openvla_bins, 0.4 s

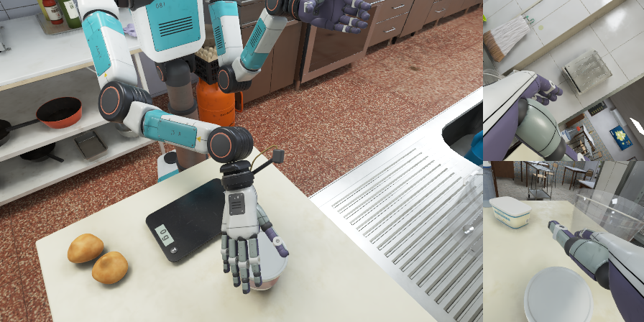R 48 174 588, 42 73 55, -22 66 -71, 38, tips 74 90 80, 26 136 96, 4 149 98, -17 137 97, -38 118 84. L 197 -310 586, -9 60 -80, -100 -6 6, 93, tips 15 10 122, 21 -103 119, 4 -105 123, -13 -106 119, -28 -102 98. Camera 672, 0 -68 -73

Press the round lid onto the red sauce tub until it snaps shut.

126 129 128 127 128 130 0 117 105 142 120 73 153 128 58 143 131 76 146 132 99 145 128 128 128 128 128 128 255 128 128 128 128 128 128 128 128 128 128 128 128 128 128 128
